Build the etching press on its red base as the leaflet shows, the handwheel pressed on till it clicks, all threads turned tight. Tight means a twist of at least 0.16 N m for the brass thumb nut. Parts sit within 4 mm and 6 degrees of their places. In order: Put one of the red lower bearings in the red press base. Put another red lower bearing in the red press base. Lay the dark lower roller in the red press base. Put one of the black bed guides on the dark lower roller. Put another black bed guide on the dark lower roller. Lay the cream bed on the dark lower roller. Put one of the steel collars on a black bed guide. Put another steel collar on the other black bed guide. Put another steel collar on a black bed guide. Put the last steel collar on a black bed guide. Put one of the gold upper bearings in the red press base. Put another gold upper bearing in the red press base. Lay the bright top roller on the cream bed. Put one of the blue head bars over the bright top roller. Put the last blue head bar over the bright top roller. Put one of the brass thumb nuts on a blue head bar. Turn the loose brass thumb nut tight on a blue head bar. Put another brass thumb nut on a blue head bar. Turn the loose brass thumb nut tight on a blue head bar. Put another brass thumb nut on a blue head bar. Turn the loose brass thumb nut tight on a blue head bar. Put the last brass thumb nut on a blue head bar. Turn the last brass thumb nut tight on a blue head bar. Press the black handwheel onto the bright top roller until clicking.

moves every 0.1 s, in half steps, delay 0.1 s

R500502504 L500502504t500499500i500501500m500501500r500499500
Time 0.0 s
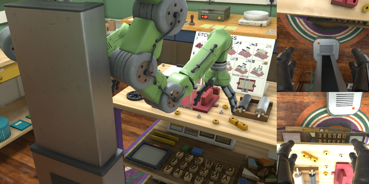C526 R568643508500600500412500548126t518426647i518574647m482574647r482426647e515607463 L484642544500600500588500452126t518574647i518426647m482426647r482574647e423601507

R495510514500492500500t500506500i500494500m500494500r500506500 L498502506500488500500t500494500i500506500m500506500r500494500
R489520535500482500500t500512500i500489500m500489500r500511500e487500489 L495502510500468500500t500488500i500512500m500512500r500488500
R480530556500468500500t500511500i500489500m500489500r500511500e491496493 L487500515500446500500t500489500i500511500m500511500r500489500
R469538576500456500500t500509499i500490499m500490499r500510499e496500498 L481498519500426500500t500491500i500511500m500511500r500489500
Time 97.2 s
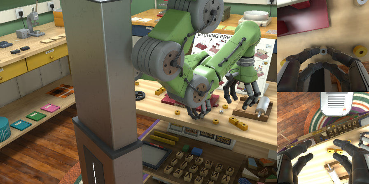C526 R587634496500600500439500580048t518468646i518532647m482532646r482468647e531597452 L558676544493599492572500431013t518515646i518486645m482493643r482507643e487612537

Lt500488495i500515494r500492497
hold
L500502502
L500498502
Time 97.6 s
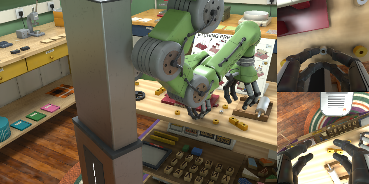C526 R587634496500600500439500580048t518468646i518532647m482532646r482468647e531597452 L558676544493599492572500431012t518515646i518487645m482494643r482506643e487612537

L500490502502500500500
L498470504502498500500
L499448508500494500500
L500424522500484500500
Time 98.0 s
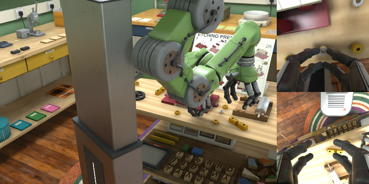C526 R587634496500600500439500580048t518468646i518532647m482532646r482468647e531597452 L558673544493600493573500431012t518514646i518486645m482494643r482506643e486611537

L496408534498470500500
L493398547498456502500
L492398559500446502500
L493410565500440502500
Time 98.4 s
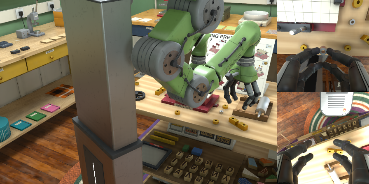C526 R587634496500600500439500580048t518468646i518532647m482532646r482468647e531597452 L557650551496600492588499453012t518514646i518486645m482494643r482506643e486605538

L493428567498438502500
L494468557498448502500e500464506
L495502540500464502500
L498512522500482502500
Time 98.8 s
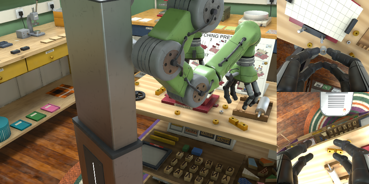C526 R587634496500600500440500580048t518468646i518532647m482532646r482468647e531597452 L555638563500599490600499491012t518514646i518486645m482494643r482506643e488597541

hold
hold
L500504502502500500500
hold
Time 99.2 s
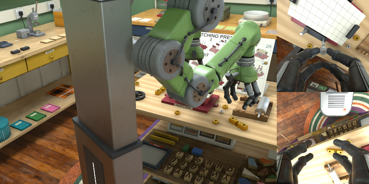C526 R587634496500600500439500580048t518468646i518532647m482532646r482468647e531597452 L555639565500600490600500496012t518514646i518486645m482494643r482506643e489597541

hold
L502504504
L502508506
L502512506
L502514504
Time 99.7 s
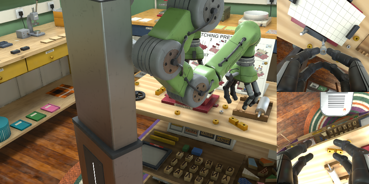C526 R587634496500600500439500580048t518468646i518532647m482532646r482468647e531597452 L555639565500600491600500496012t518514646i518486645m482494643r482506643e488598541

L502516504
L500516502
L500514502
L500514504
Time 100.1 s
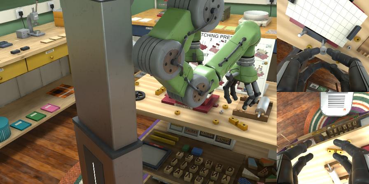C526 R587634496500600500439500580048t518468646i518532647m482532646r482468647e531597452 L555642565500600491600500496012t518514646i518486645m482494643r482506643e488599541

L502514504
L502514504
L500514504
L500514504
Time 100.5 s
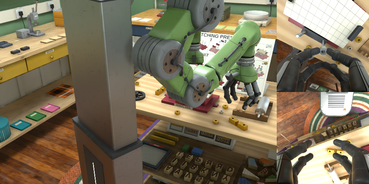C526 R587634496500600500439500580048t518468646i518532647m482532646r482468647e531597452 L555644565500600491600500496012t518514646i518486645m482494643r482506643e488600541

L502514502
L500516502
L500516504
L500514504
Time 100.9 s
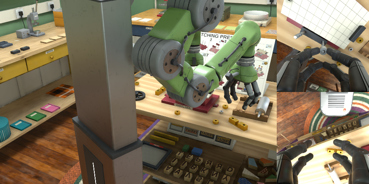C526 R587634496500600500439500580048t518468646i518532647m482532646r482468647e531597452 L555646565500600491600500496012t518514646i518486645m482494643r482506643e488602541

L502514504
L502514504
L500514502
L500514502
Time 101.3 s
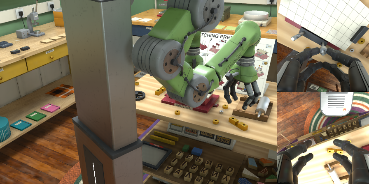C526 R587634496500600500439500580048t518468646i518532647m482532646r482468647e531597452 L555649565500600491600500496012t518514646i518486645m482494643r482506643e488603541

L500514504
L502514504
L500516502
L500516504
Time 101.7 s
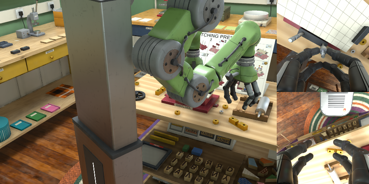C526 R587634496500600500439500580048t518468646i518532647m482532646r482468647e531597452 L555651565500600491600500496012t518514646i518486645m482494643r482506643e487604540

L500514504
L502514502
L502514502
L500514504
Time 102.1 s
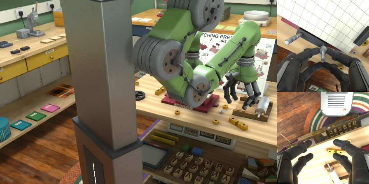C526 R587634496500600500439500580048t518468646i518532647m482532646r482468647e531597452 L555654565500600491600500496012t518514646i518486645m482494643r482506643e487605540

L500514504
L500514504
L502514504
L502514504
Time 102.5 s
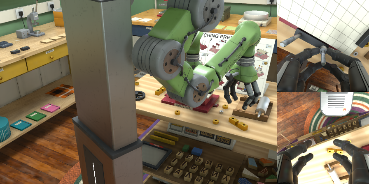C526 R587634496500600500439500580048t518468646i518532647m482532646r482468647e531597452 L555656565500600491600500496012t518514646i518486645m482494643r482506643e487606540

L500514502t501488495i499515494
L500516502
L500514504i499515494
Li499516494
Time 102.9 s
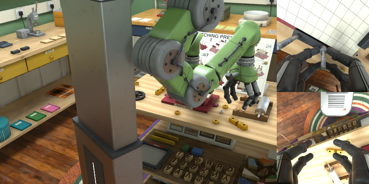C526 R587634496500600500439500580048t518468646i518532647m482532646r482468647e531597452 L555658565500600491600500496012t519514645i518486646m482494643r482506643e487607540

L500506502
hold
hold
L502504504498500500500t500494498i499508497m500504498r500496498
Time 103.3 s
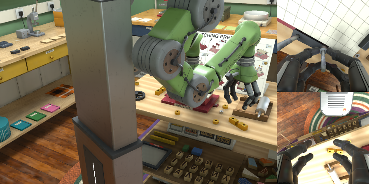C526 R587634496500600500439500580048t518468646i518532647m482532646r482468647e531597452 L555659565500600491600500496012t519514646i518486646m482494643r482506643e487607540

Lt500499500i500500501m500501500r500499500
Lt500501500i500499500m500499500r500501500
L500504502t500501500i500498500m500498500r500502500
Lt500502500i500498500m500498500r500502500
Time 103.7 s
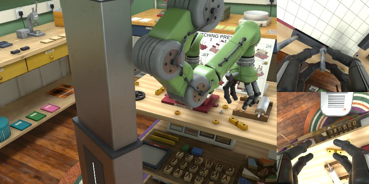C526 R587634496500600500439500580048t518468646i518532647m482532646r482468647e531597452 L555659565500600491600500496014t519515646i518485646m482493644r482507644e487607540

Lt500502500i500497500m500497500r500503500
Lt500507500i500493501m500489502r500510502
Lt500506500i500491500m500488502r500512502
Li500491501m500490502r500510502
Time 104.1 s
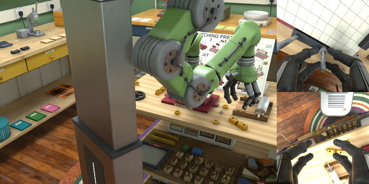C526 R587634496500600500439500580048t518468646i518532647m482532646r482468647e531597452 L555659565500600490600500496021t519519646i518483646m482489644r482511644e487607540

Li500492501m500494502r500507502
L500502504t500506500i500488500m500491501r500509501
L500498504t500507500i500487500m500491500r500509500
L502476506i500491500m500493500r500507500
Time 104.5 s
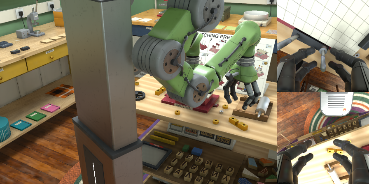C526 R587634496500600500439500580048t518468646i518532647m482532646r482468647e531597452 L555658565500600490600500496036t519524646i518473646m482478646r482523646e487607540

L505452510i500501500m500496500
L510432523i500504500
L515422541i500505500
L525426562
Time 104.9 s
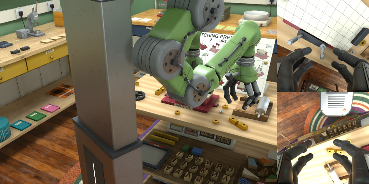C526 R587634496500600500439500580048t518468646i518532647m482532646r482468647e531597452 L556649567500600491600499496047t519530646i518467646m482471646r482529646e489603541

L532440578
L529458570
L522474553
L510488529
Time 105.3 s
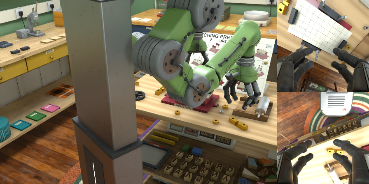C526 R587634496500600500439500580048t518468646i518532647m482532646r482468647e531597452 L561634581500599490600500496044t519530646i518470646m482470646r482530646e499593550

hold
L500504502
hold
hold
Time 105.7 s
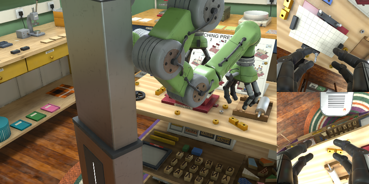C526 R587634496500600500439500580048t518468646i518532647m482532646r482468647e531597452 L563632584500600490600500496044t519530646i518470646m482470646r482530646e501591551

B499501492
B498504478
B496507462
B495510449
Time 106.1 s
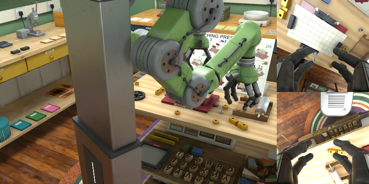C526 R587634493500600500442500581048t518468646i518532647m482532646r482468647e529597451 L565633582500600490600500493044t519530646i518470646m482470646r482530646e502591551

B494512439
B493514433
B493514431
B493513434
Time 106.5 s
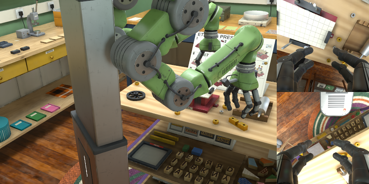C526 R582634479500600500457500590048t518468646i518532647m482532646r482468647e518597448 L576632570498600491597500476044t519530646i518470646m482470646r482530646e509591551

L504504504 B494511441
B495509453
B497506467
B499503483
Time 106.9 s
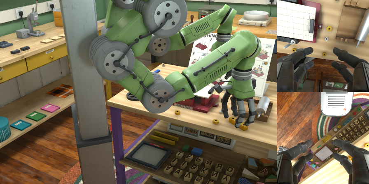C526 R575634465500600500473500596048t518468646i518532647m482532646r482468647e507597446 L585632556496600491591500459044t519530646i518470646m482470646r482530646e516591549

hold
hold
hold
hold
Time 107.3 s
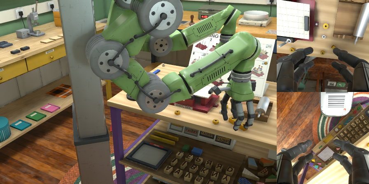C526 R574634463500600500476500597048t518468646i518532647m482532646r482468647e504597445 L587632553496600491590500457044t519530646i518470646m482470646r482530646e517591548

L513518519500486500500e504498502
L529536538500472500500
L546552555500458500500
L557564568500446500500
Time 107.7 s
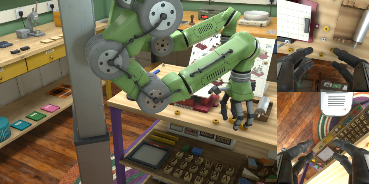C526 R573634463500600500476500597048t518468646i518532647m482532646r482468647e504597445 L589636557497600491594500466044t519530646i518470646m482470646r482530646e519592550

L564572576500440500500
L566574577500438498500
L564572578502436496500
L562572578502438498500
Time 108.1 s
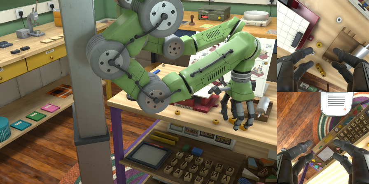C526 R574634463500600500476500597048t518468646i518532647m482532646r482468647e504597445 L602650572499599489600502508044t519530646i518470646m482470646r482530646e530598557

L557576570502444498500
L548578559502454496500
L531568538502470496500
L517554517
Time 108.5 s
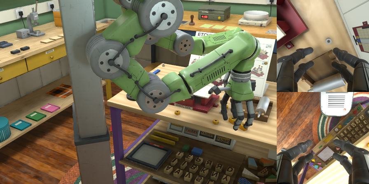C526 R574634463500600500476500597048t518468646i518532647m482532646r482468647e504597445 L613665586503599490588502547044t519530646i518470646m482470646r482530646e541597565

L509532507502496498500
L504514504502498498500
hold
hold
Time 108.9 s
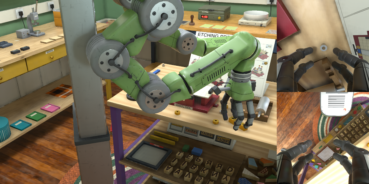C526 R574634463500600500476500597048t518468646i518532647m482532646r482468647e504597445 L615672588505599491585501552044t519530646i518470646m482470646r482530646e543597566

L504520504t500498500i500502500m500502500r500497500
L506532504t500492500i500508500m500508500r500492500
L506526504t500489500i500511500m500511500r500488500
L506514504t500489500i500511500m500511500r500488500
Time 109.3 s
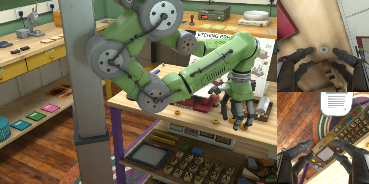C526 R574634463500600500476500597048t518468646i518532647m482532646r482468647e504597445 L615675588505600491585500552039t519527646i518472646m482473646r482527646e544597566

L504510504t500489500i500511500m500512500r500488500
Lt499500500i500502499m500502499r500497499
Lt500499498i500505497m500505497r500493496
L502508502500502500500t500495497i500511495m500510495r500487494
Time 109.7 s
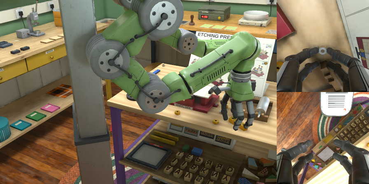C526 R574634463500600500476500597048t518468646i518532647m482532646r482468647e504597445 L616676588505599492585500552016t519515646i518483646m482485646r482518647e544597566

L502506502t500491496i500513495m500512495r500484493
Lt500490497i500513496m500511496r500483494
Lm500507498r500486495
Li500513495m500505498
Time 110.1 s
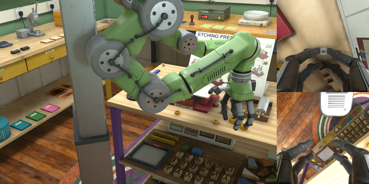C526 R574634463500600500476500597048t518468646i518532647m482532646r482468647e504597445 L616676588505600492586500552012t518515645i518487644m482492642r482513644e544597566

Lt500491496
L504498498r500489496
L504490496
L500470498498498500500
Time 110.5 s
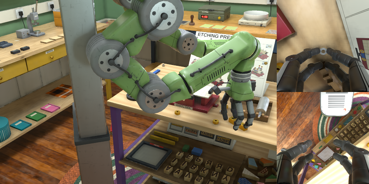C526 R574634463500600500476500597048t518468646i518532647m482532646r482468647e504597445 L615676588505600492585500552012t519514645i518487645m482493642r482511645e544597566

L494448502t500490496i500514494r500493497
L475430510500498500500
L453422519500494500500t500489496i500515494m500507498r500491496
L432422529498492500500
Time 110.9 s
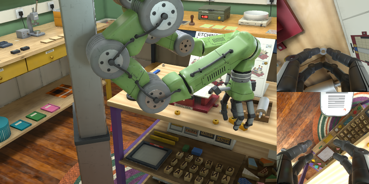C526 R574634463500600500476500597048t518468646i518532647m482532646r482468647e504597445 L613665588506600492585499553012t519514645i518487645m482494642r482507643e539599565

L418426534498492502500
L414428534498490504500
L414428534498490504500
L412434534498490502500
